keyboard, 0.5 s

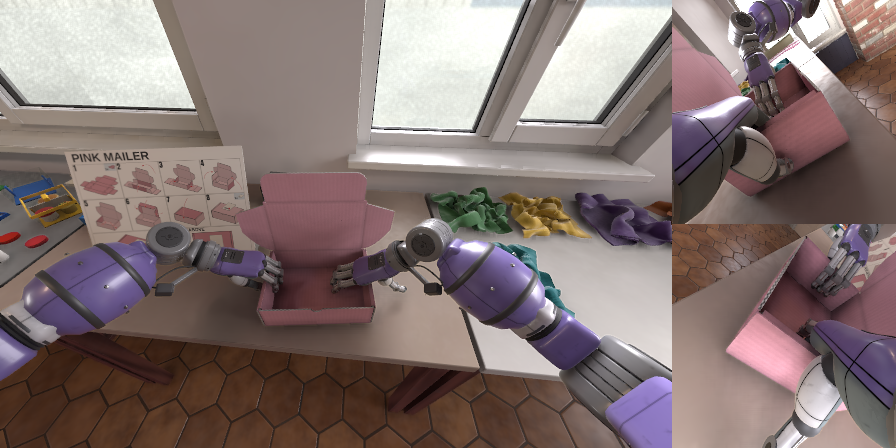R 80 504 294, 6 99 11, -100 6 5, 96, tips 15 -36 106, 21 130 107, 4 129 109, -13 131 104. L -167 480 287, 29 96 2, -95 29 -6, 7, tips 15 -46 122, 20 -67 124, 4 -69 123, -13 -70 121. Base. Head 0 43. Camera 1308, 0 68 73, 100 0 0

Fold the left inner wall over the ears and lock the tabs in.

R> middle 0 1 -1 L> a2 r4 w1 l5 x7 thumb 0 -2 -1 middle 0 0 1 ring 0 1 0
